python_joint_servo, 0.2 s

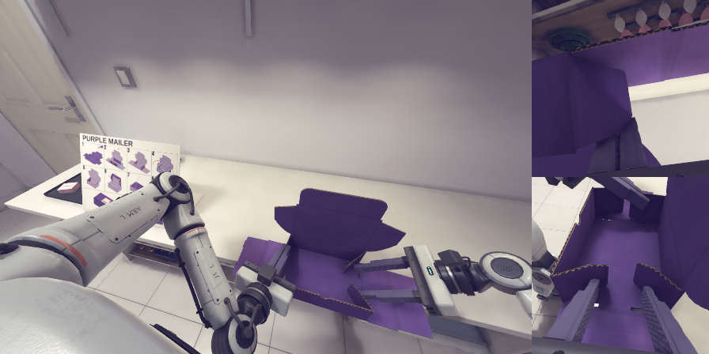R joints 43 43 -53 87 106 -72 104, 443 -100 38, -14 75 -65, 98 18 0, 58. L joints 68 26 -130 127 -19 -106 122, 429 112 51, 93 -2 -36, 2 100 -1, 2. Torso joints 368. Base. Head 26 38. Camera 147 38 549, 71 35 -62, 44 -90 0
right.servo_j([0.743, 0.757, -0.932, 1.515, 1.843, -1.251, 1.813])
right.gripper.move(0.058)
left.servo_j([1.181, 0.447, -2.275, 2.210, -0.327, -1.844, 2.134])
left.gripper.move(0.002)
torso.move(0.368)
base.move(0.000, 0.000, 0.000)
head.move(0.454, 0.665)

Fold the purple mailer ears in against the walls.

right.servo_j([0.746, 0.721, -0.948, 1.536, 1.813, -1.226, 1.856])
right.gripper.move(0.083)
left.servo_j([1.176, 0.441, -2.280, 2.198, -0.332, -1.844, 2.134])
left.gripper.move(0.000)
